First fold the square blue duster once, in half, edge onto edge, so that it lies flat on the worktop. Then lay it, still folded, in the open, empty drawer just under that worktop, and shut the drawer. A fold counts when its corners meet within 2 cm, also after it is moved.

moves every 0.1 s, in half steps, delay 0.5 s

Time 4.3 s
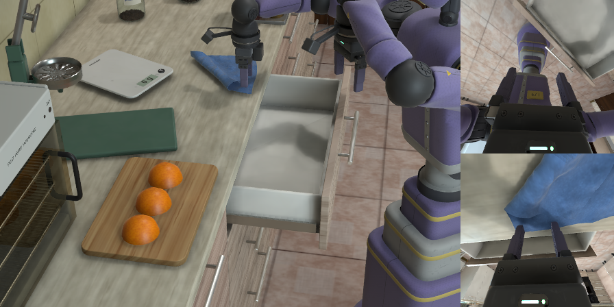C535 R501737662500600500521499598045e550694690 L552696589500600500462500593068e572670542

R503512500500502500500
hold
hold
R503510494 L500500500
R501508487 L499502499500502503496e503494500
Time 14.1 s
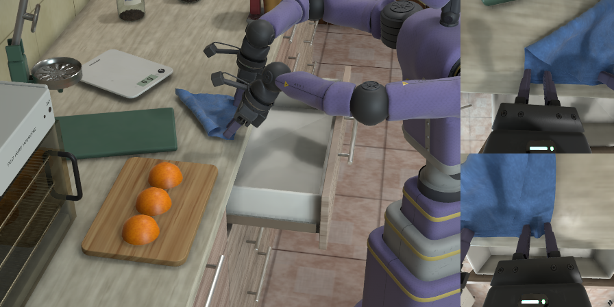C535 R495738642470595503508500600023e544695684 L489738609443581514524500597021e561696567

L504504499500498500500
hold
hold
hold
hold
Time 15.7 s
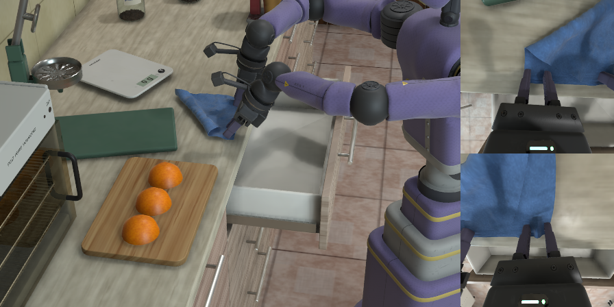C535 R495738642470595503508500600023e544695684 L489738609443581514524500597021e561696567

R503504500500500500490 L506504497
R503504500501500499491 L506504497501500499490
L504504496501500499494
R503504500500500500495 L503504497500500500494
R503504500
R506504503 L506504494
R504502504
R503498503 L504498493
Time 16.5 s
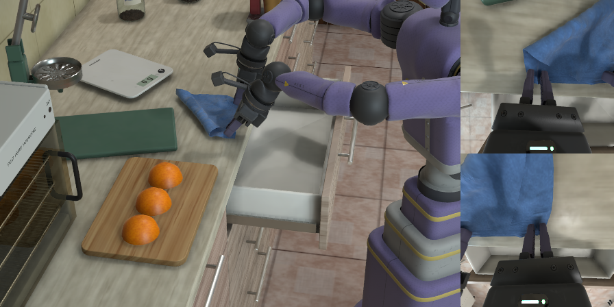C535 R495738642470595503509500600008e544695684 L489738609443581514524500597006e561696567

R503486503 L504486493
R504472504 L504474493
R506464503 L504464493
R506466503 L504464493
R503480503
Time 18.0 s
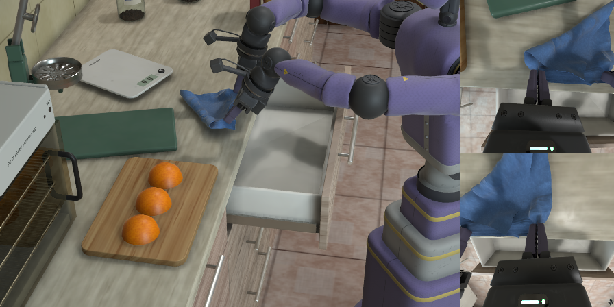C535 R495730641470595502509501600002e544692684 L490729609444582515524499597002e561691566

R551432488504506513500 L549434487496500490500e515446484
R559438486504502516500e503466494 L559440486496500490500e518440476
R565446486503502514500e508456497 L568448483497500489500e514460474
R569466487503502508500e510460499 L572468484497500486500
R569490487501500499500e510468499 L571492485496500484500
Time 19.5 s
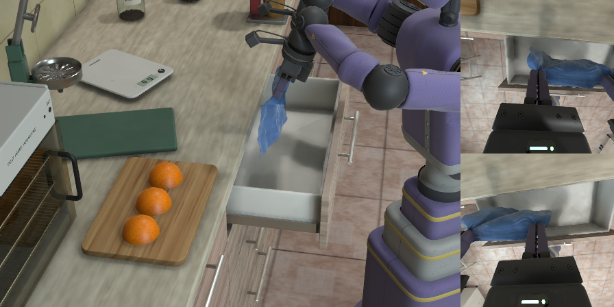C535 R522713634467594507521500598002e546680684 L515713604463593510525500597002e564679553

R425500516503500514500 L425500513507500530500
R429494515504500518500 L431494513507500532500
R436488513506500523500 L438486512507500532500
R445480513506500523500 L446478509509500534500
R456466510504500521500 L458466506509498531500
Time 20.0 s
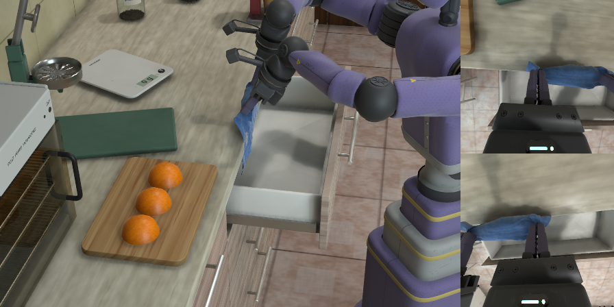C535 R503724639469595507521500598002e545685684 L496724608444581515525500597002e562688558

R468456507504500521500 L470456504507498527500
R479462504503500517500 L484460501503500520500
R490472501501500510500 L493470499501500513500
R497484500501500504500 L500484497501500507500
hold
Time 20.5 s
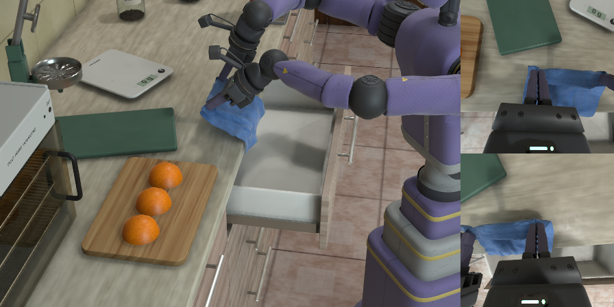C535 R485722643454588510521500598002e542686681 L478721612423561520525499597002e560692568

L506498497
hold
hold
hold
R511508497499502496500 L511508494500500494500
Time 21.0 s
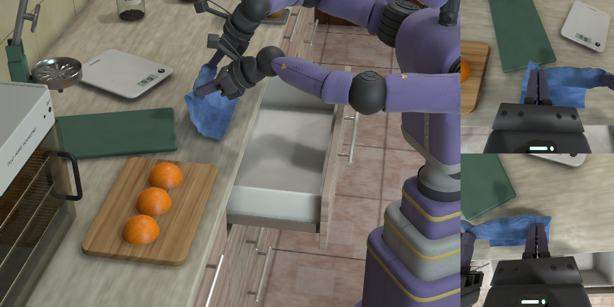C535 R480715644445583512521500598002e542684681 L473714613416550522525500597002e560692570

R520518494499502490500 L518520493496500487500
R527530493497502483500 L525532491494502480500
R532540490496504479500 L530540490494502475500
R535546490494504477500 L532544490493502476500
R535546493496502479500 L535546493493502479500
R530544496496500482500 L532544493496500482500
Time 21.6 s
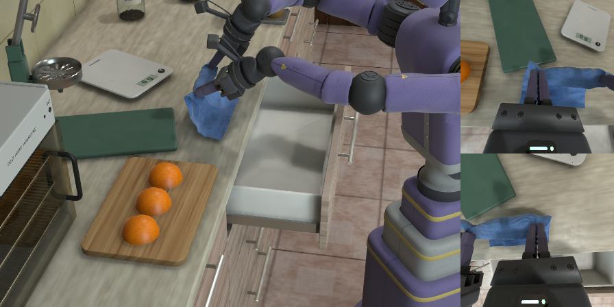C535 R481716643446584512522500598002e542684681 L474715613417551522526500597002e560692570

R524538496496500484500 L527538493497500486500e500508503
R516528496499500490500 L520530494497500492500
R508518497500500494500 L513518496497500494500
R506508500 L508508497
R506502500
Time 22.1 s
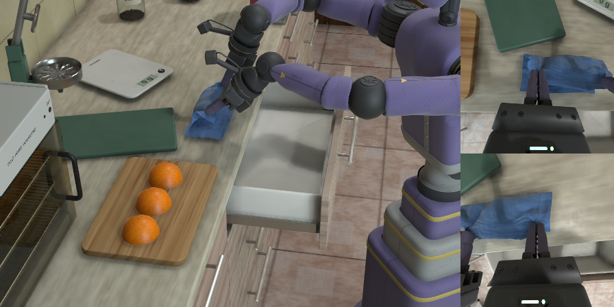C535 R488727641463592509524500597002e542687681 L480726611430569520527500596002e560694569

hold
hold
hold
R503498500 L506498497
R501502496 L506502497
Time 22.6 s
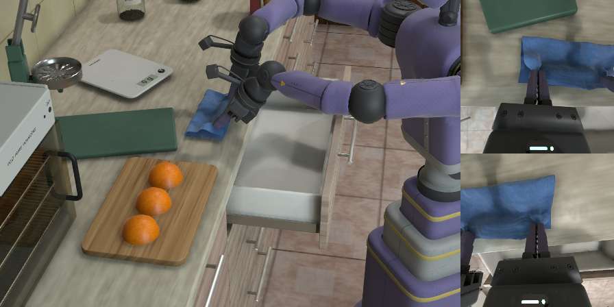C535 R491734640471595507524500597002e541689680 L483734610436575518527500596002e561696569

R500510492 L507510496
R500514492 L507514496
R503512497e494498492 L506512494
R504508501500500500510 L506508494500500500510
R503502503
R503498503500500500522 L507500496500500500520
R504498501 L506498494
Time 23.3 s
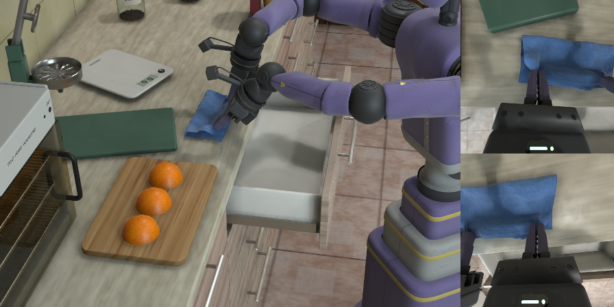C535 R491736640471595507524500597002e541690680 L483735610436575518527500596002e561696569

R504498501500500500515 L506498494501500501508
R504498501
R504496501 L506496497
R504494501 L507494499
R503488500 L507488499
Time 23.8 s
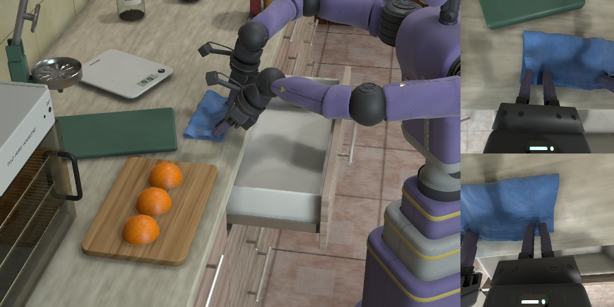C535 R491738640471596507524500597017e541690680 L483737609436575518527500596024e561697569

R504480499 L507478499
R504474499 L507472499
R504472499 L507472499
R503476497 L507478499
hold
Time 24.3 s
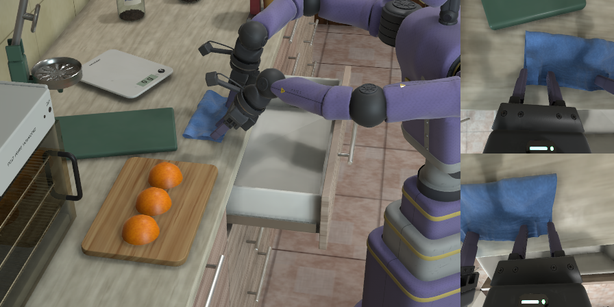C535 R491738640472596507524500597032e541690680 L483737608436574518527500596032e561697568

hold
hold
hold
R501492499500490497500 L517490494499504496500
R499486496500476494500 L531480489497510492500
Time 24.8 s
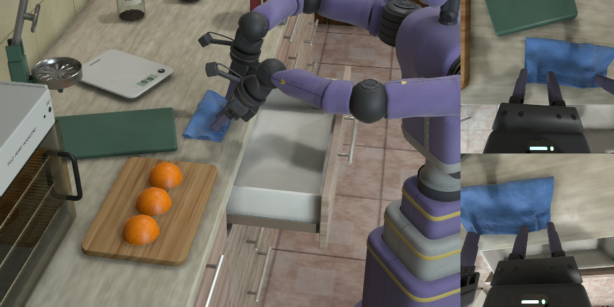C535 R491732640471596507524500597032e541688680 L483731608436574518527500596032e561694568

R496480490500460492500 L548470483494518486500
R493478487500448489500 L562464477491526480500
R490482484501442487500 L571472471487534476500
R487490482503440489500 L575480470486540475500
R489496480503440489500 L576486468483544475500
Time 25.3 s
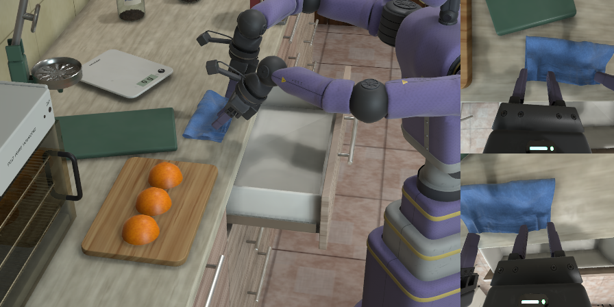C535 R491731640473596506518499598032e541688680 L485729608438576519529500596032e561694567

R489498480506440489506 L578492467480546475488
R489500480506438491500 L580496467480546475500
R490502479506438491513e480494449 L580498467479548479477e511486474
R490502479508438494500 L580502470477550483500
R490502479508440497505 L580508470476550485489
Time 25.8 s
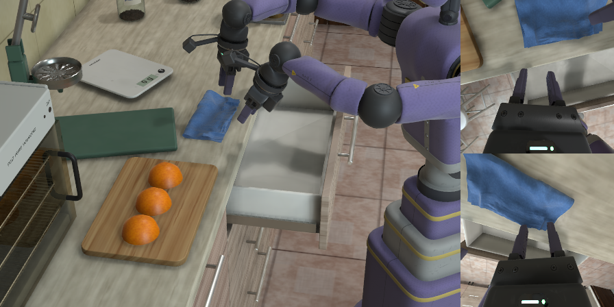C535 R487727636484599495467499594032e538686676 L502723601461589525556502582032e563689554

R490506479507440496500 L579508471474550486500
R491506480507442496500 L575508473476548487500
R494504486506456497500 L561506478482536490500
R499500490504470499500 L542504486487524493500
R501500496501484501500 L523502491493514496500
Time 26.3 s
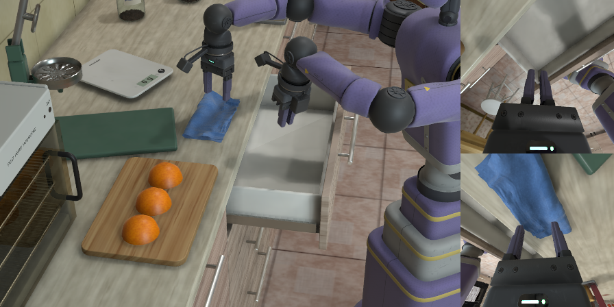C535 R483728631496600496420499559050e533685664 L522723592488598516587503549002e567685545

hold
R506498500 L503498500499500499500
L503498500
hold
hold
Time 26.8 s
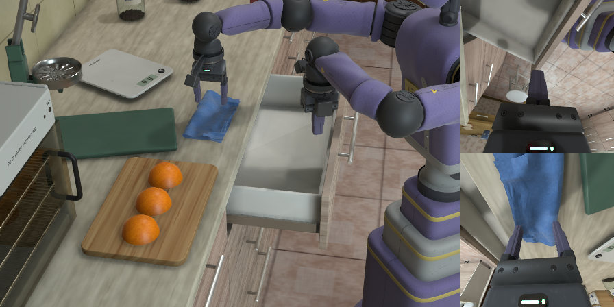C535 R480729626501600500402501522050e531686652 L537725586499600501599501517000e569684540

hold
R508498500
R510498501
hold
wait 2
R507516499500502500500
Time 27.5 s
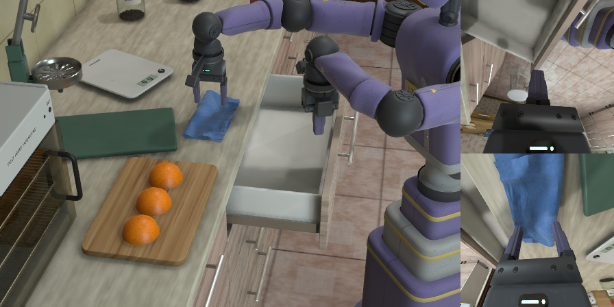C535 R480729626500600500402500521050e531686652 L537725586500600500599500516000e569684540

R508534497500504500500
R508538497
R507536499500502500500
R507528499
R506518500
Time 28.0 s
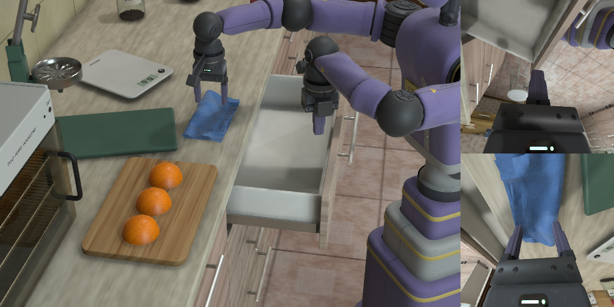C535 R480729627500600500402500521050e531686653 L537725586500600500599500516000e569684540

R506508500
hold
R504506501501500499490
hold
hold
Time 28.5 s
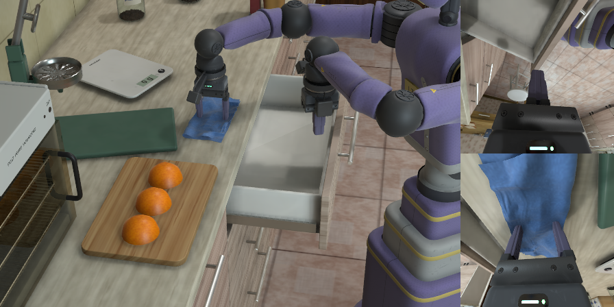C535 R481739626500600500403500523050e530691654 L537724586500600500599500516000e569684540

hold
R504506501500500500500
hold
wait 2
R506506500500500500497
hold
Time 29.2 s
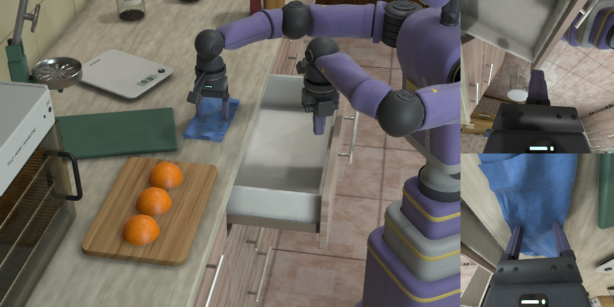C535 R481739626500600500403500523050e530691653 L538725586500600500599500516000e569684540

R506506500500500500490
R506506500501500501490
R506506500501500501490
R504506501500500500490
R504506501500500500491
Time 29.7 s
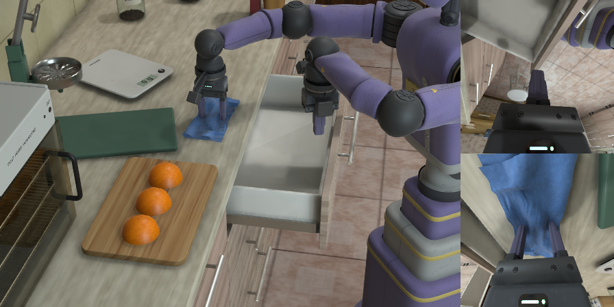C535 R481739626500600500403500523038e530691653 L538725586500600500599500516000e569684540

R503506500
R506506500500500500495
R506506500501500499495
R504498501
R504480501
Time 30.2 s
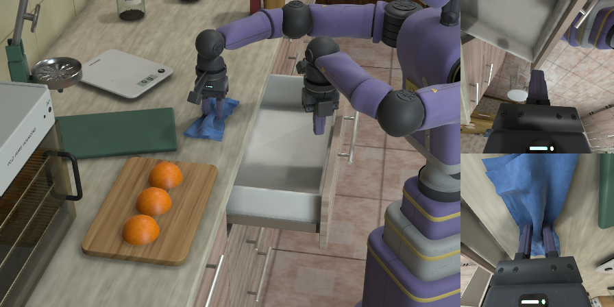C535 R481739626500600500403500523019e530691654 L538725586500600500599500516000e569684540

R506462500
R508454500
R508466500
R507484499
hold
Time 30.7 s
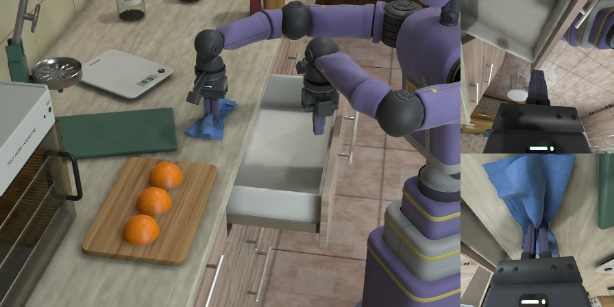C535 R480739626501600500403501523003e530691653 L537725586500600500599500516000e569684540

hold
hold
hold
R510484501
R516468501e503478503
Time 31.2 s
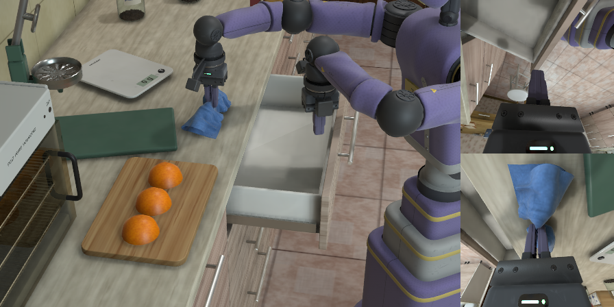C535 R481731626501600500403500523003e530687653 L537724586500600500599500516000e569684540

R530456504e507472518
R547450510e510482538
R568460514e517490556
R585478519500500500500 Le500500500
R593492522
R598496524
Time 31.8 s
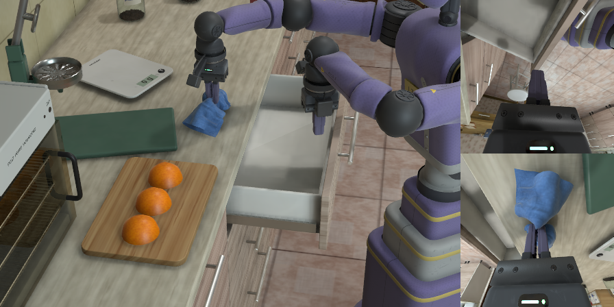C535 R481728626500600500403500523003e531685654 L537725586500600500599500516000e569684540

R598502524
R595506521
R588522517
R581542512
R565562508
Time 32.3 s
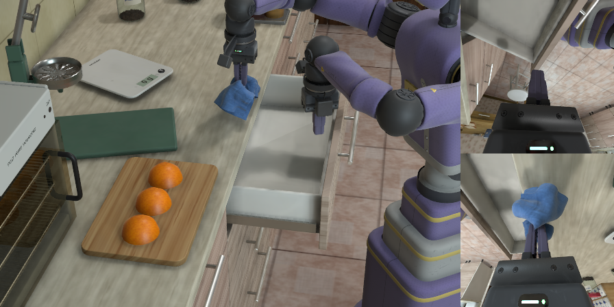C535 R500719630499600500403499523003e537682672 L537724586500600500599500516000e569684540

R547576504
R528586500
R516592499
R510590499
R508582500
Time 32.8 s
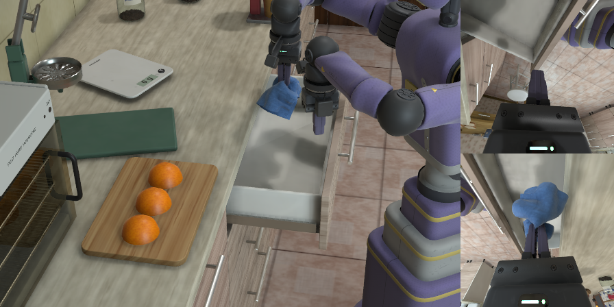C535 R524725636499600500403499523003e547686686 L537724586500600500599500516000e569684540

R507562499
R504538499e491504492
R503516500
R503502500
hold
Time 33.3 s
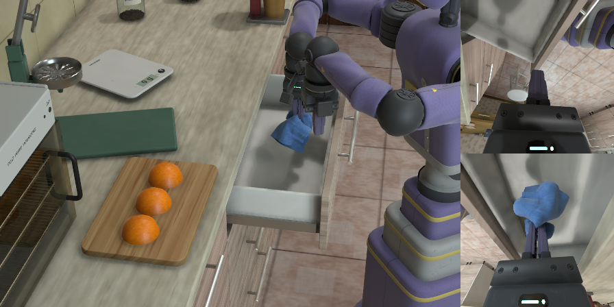C535 R531749636500600500403500523003e548694689 L537725586500600500599500516000e569684540

hold
hold
hold
R501498499
R499498499
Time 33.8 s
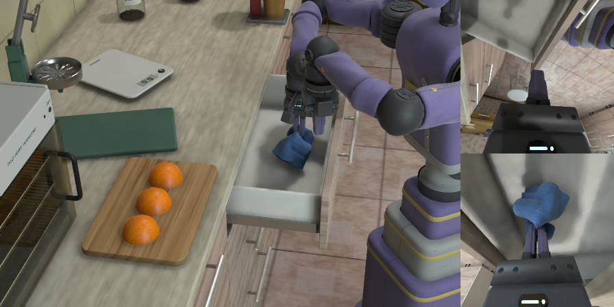C535 R532759636500600500403500523003e547696687 L537725586500600500599500516000e569684540

hold
hold
hold
hold
hold
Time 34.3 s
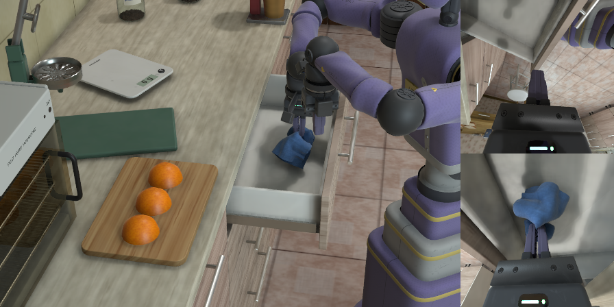C535 R532759636500600500403500523003e547696687 L537725586500600500599500516000e569684540

hold
hold
hold
hold
hold
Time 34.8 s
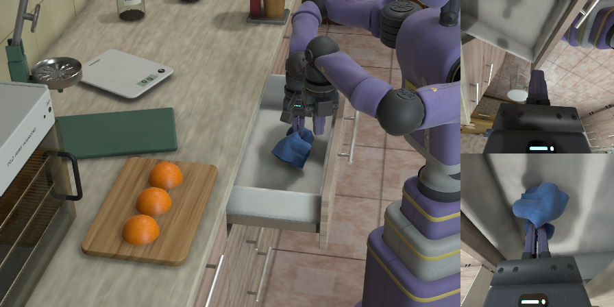C535 R531759636500600500403500523003e547696687 L537725586500600500599500516000e569684540

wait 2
R501508499
R500516500
R492522503
R483526503
R479528504
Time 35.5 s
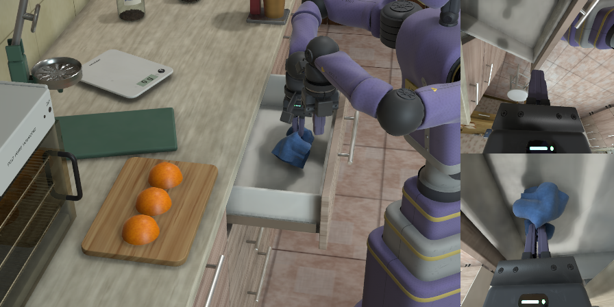C535 R531759636500600500403500523003e547696687 L537725586500600500599500516000e569684540

R476528504
R479528504
R482528504
R486528503
R493526501
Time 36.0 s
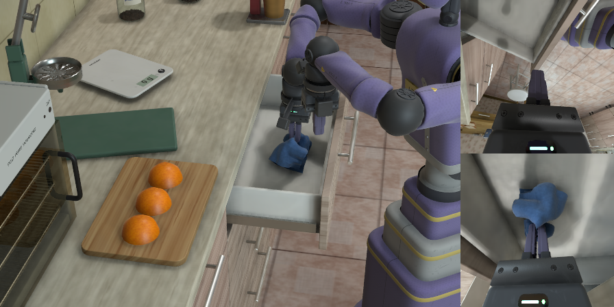C535 R529764637500600500403500523003e546697686 L537725586500600500599500516000e569684540

R497520500
R500514500
R501506501
hold
hold
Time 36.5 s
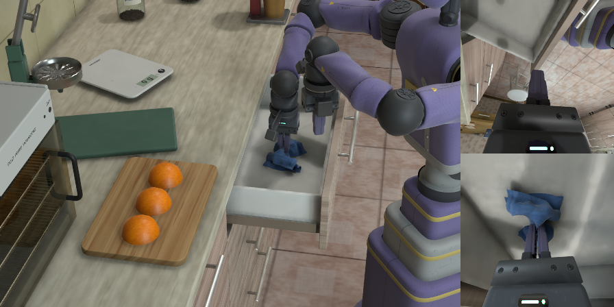C535 R522773638500600500403500523003e544700683 L537725586500600500599500516000e569684540

R507496507
R510492516
R514492528
R517494537
R519498541
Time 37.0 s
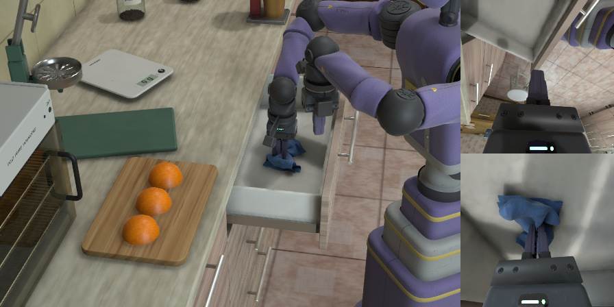C535 R522777638500600500403500523003e544702682 L537725586500600500599500516000e569684540

R519502538
R514502531
R511500523
hold
hold
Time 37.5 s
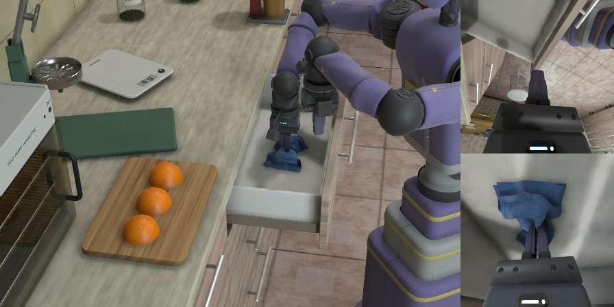C535 R524775644500600500403500523003e548700687 L537725586500600500599500516000e569684540

hold
R506498491
R507496482
R507494470
R508494460
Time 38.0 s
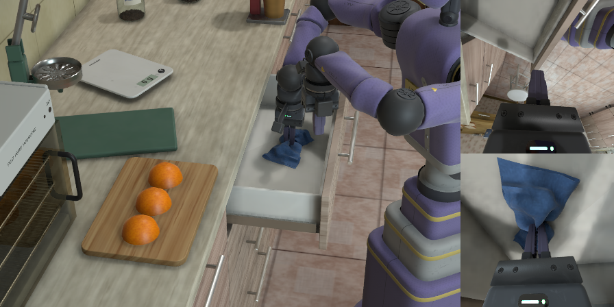C535 R527776652500600500403500523003e553699692 L537725586500600500599500516000e569684540

R508496458
R508498458
R507500459
R507500459
R505500458e473506465
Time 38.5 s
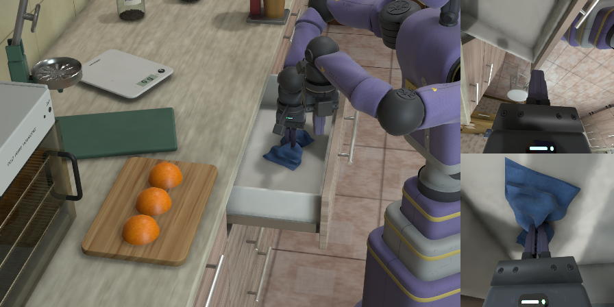C535 R528775648500600500403500523003e551700690 L537725586500600500599500516000e569684540

R504502459e474504466
R503504469
R501504479
R503500489
R501498496
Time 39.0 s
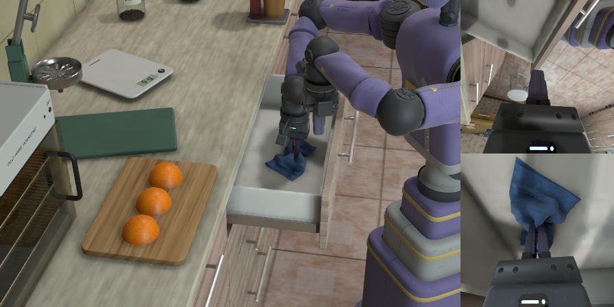C535 R529775636500600500403500523003e545702684 L537725586500600500599500516000e569684540

hold
hold
R503500511
R503500523
R503500528
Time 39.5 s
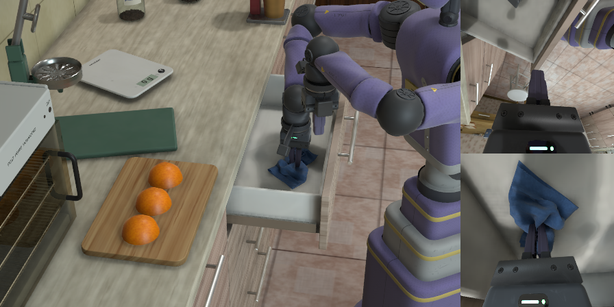C535 R529777629500600500403500523003e541704677 L537725586500600500599500516000e569684540

R503502531
R504506521
R503510508500500500510
hold
R501500501
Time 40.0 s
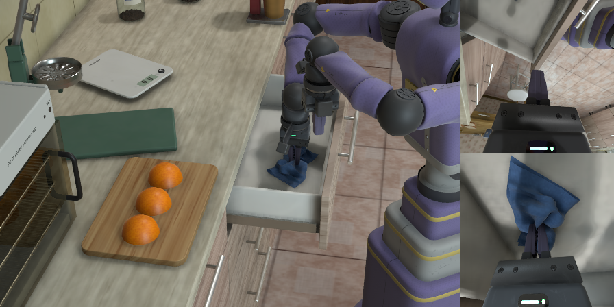C535 R529777632500600500403500523003e542703679 L537725586500600500599500516000e569684540

hold
R503500500501500501513
hold
R503500497500500500514
hold
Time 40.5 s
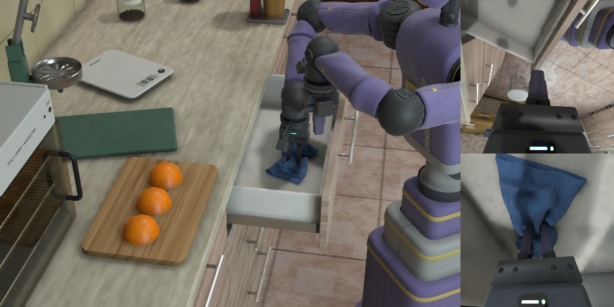C535 R529778636500600500403500523013e544703682 L537725586500600500599500516000e569684540

R503500500500500500511
R503500500
R503500497500500500505
hold
R503498500
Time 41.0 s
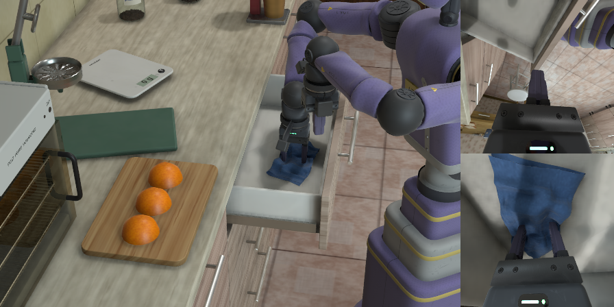C535 R529778636500600500403500523039e544703682 L537725586500600500599500516000e569684540

R503492500
R503482500
R501462501
R504444504
R504430507
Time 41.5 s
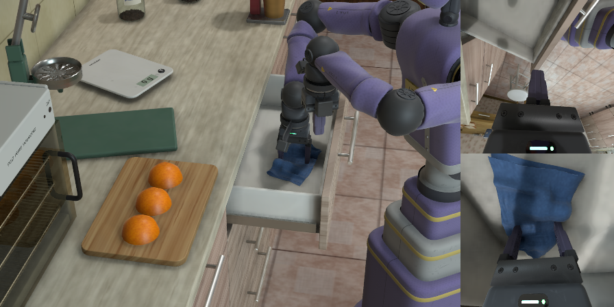C535 R529778636501600500403501523055e544703682 L537725586500600500599500516000e569684540

R503426508
R504438507
R504456504
R504476501
hold
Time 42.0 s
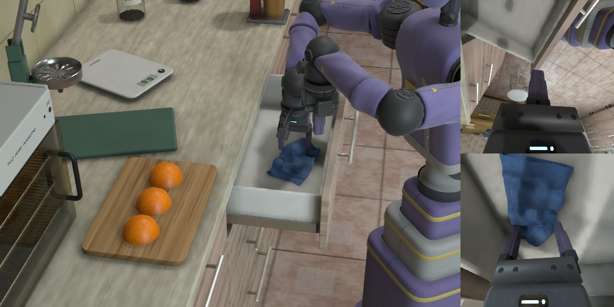C535 R529769637500600500403500523055e546700685 L537725586500600500599500516000e569684540

hold
hold
R503486506
R504472516
R507456527
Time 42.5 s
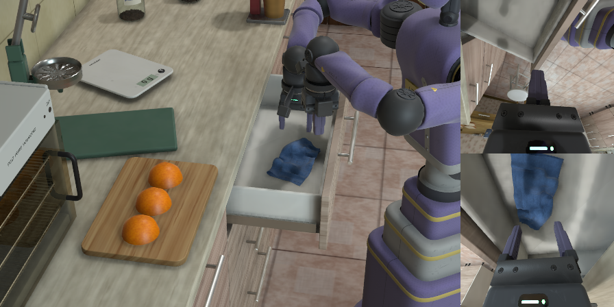C535 R530756638500600500403500523055e549696689 L537725586500600500599500516000e569684540

R507442535
R509442545
R510448552
R512454557
R512460559
R509470548
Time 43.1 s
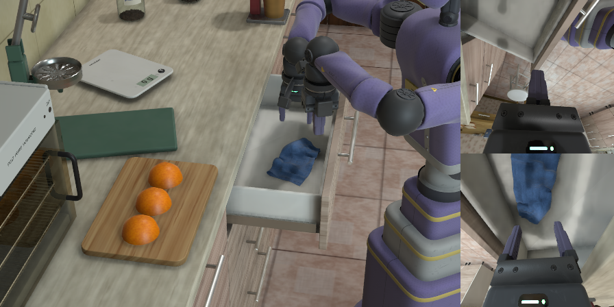C535 R530751642500600500403500523055e553694692 L537725586500600500599500516000e569684540

R507480532
R504490516
hold
hold
R500508483499502501500 L513502507
